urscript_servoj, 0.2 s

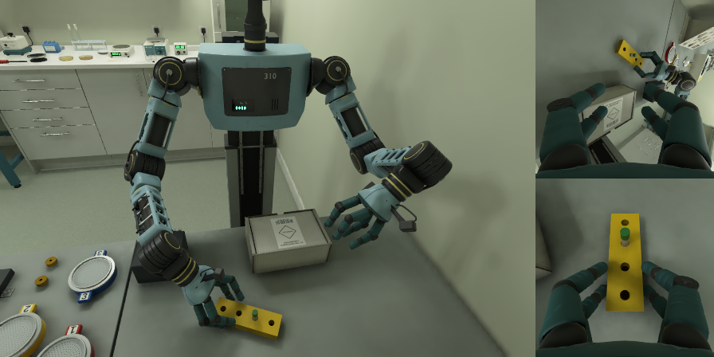R joints 29 24 -29 75 66 -65 35, 568 -112 828, 26 62 -74, 92 -39 0, 43, tips 18 -29 131, 19 29 131, -19 32 132, -19 -31 132. L joints 36 22 -9 94 69 -103 127, 526 146 1016, 10 -66 -74, 10 -73 67, 49, tips 18 33 131, 19 -33 131, -19 -33 131, -19 33 131. Torso joints 730. Base. Camera 901 -94 1469, -78 14 -60, 15 99 4
servoj([0.5040, 0.4160, -0.5114, 1.3152, 1.1532, -1.1324, 0.6146]) # right
rq_move(158) # right
set_thumb([0.018, -0.029, 0.131]) # right
set_index([0.019, 0.029, 0.131]) # right
set_middle([-0.019, 0.032, 0.132]) # right
set_ring([-0.019, -0.031, 0.132]) # right
servoj([0.6203, 0.3886, -0.1641, 1.6367, 1.2090, -1.8000, 2.2244]) # left
rq_move(142) # left
set_thumb([0.018, 0.033, 0.131]) # left
set_index([0.019, -0.033, 0.131]) # left
set_middle([-0.019, -0.033, 0.131]) # left
set_ring([-0.019, 0.033, 0.131]) # left
set_torso([0.730])
set_base([0.000, 0.000, 0.0000])

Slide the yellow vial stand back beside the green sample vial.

servoj([0.5562, 0.4074, -0.5220, 1.2326, 1.2337, -1.2138, 0.4485]) # right
rq_move(156) # right
set_thumb([0.018, -0.030, 0.131]) # right
set_middle([-0.019, 0.026, 0.131]) # right
set_ring([-0.019, -0.025, 0.131]) # right
set_base([0.000, 0.000, -0.0001])
